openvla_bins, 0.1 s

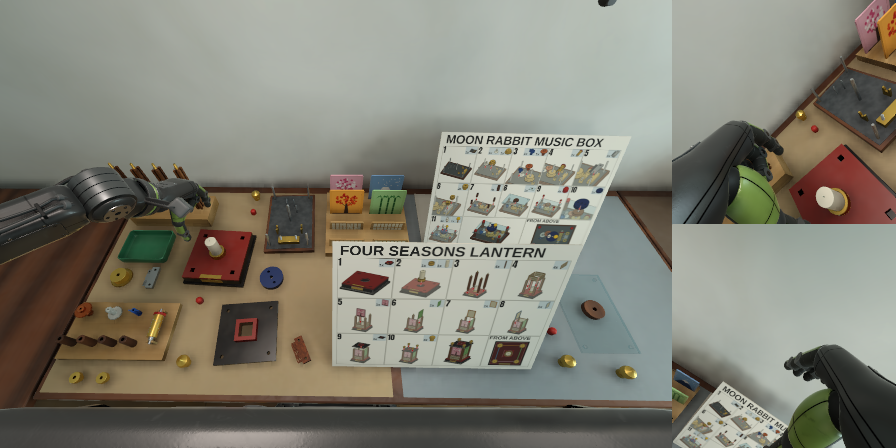R 290 -293 340, 0 58 82, 0 -82 58, 96, tips 15 -12 123, 21 106 124, 4 106 125, -13 107 122, -28 104 102. L -309 -12 643, -1 57 82, -20 80 -56, 54, tips 15 0 124, 15 -94 126, 6 -44 74, -10 -40 66, -21 -39 59. Base. Head 0 55. Camera 683, 0 -57 -82

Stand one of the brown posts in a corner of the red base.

128 128 128 128 128 128 255 128 128 128 128 128 128 128 128 128 128 128 128 128 128 128 122 113 126 128 126 124 102 128 124 128 128 131 128 128 128 128 128 128 128 128 128 128 128 128 128 128 128
